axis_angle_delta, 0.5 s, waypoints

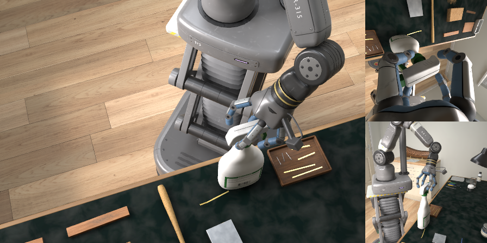R 336 189 255, 33 -37 -87, -9 -93 36, 64, tips 0 -39 123, 38 0 123, 0 38 123, -38 0 123. Camera 773 320 1155, -39 -25 -88, -46 89 -5

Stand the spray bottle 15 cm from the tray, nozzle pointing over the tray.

position: -0.4 0.3 1.0; gripper: 8.3; thumb: 0.0 -1.0 0.0; index: 1.1 0.0 0.0; middle: 0.0 1.0 0.0; ring: -1.0 0.0 0.0
